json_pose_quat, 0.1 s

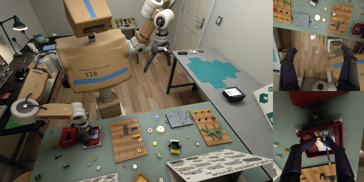R 291 -196 37, 3 -3 -100, -88 48 -4, 10, tips 0 -13 146, 0 13 147. L 298 282 478, 0 0 -100, 0 -100 0, 126, tips 0 75 146, 0 -74 147. Base. Camera 794 -52 888, -65 27 -71, 39 92 -1
{"right": {"position": [0.291, -0.196, 0.037], "rotation": [0.006, -0.511, 0.859, -0.022], "gripper": 0.010, "thumb": [0.000, -0.013, 0.146], "index": [0.000, 0.013, 0.147]}, "left": {"position": [0.298, 0.282, 0.478], "rotation": [0.001, 1.000, 0.000, -0.001], "gripper": 0.126, "thumb": [0.000, 0.075, 0.146], "index": [0.000, -0.074, 0.147]}, "base": [0.000, 0.000, 0.000]}

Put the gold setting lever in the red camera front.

{"right": {"gripper": 0.017, "thumb": [0.000, -0.016, 0.146], "index": [0.000, 0.017, 0.147]}}
